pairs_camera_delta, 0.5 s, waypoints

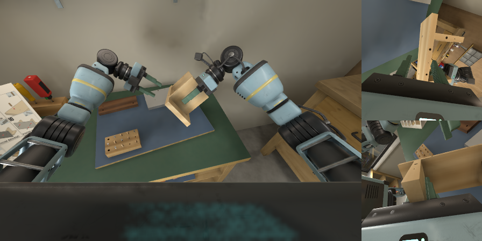R 18 -82 521, -75 60 29, -1 -44 90, 18. L -113 -139 605, 81 40 42, 57 -67 -47, 50. Base. Head 0 50. Camera 583, 0 -64 -77

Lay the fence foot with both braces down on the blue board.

R: position x=-39 y=-13 z=+23 rotation rx=+11.9 ry=+2.3 rz=-14.2 grip=-17 | L: position x=+1 y=+0 z=-1 rotation rx=+0.2 ry=+0.4 rz=-0.5 | base forward=+0 left=+0 turn_left=+0.0
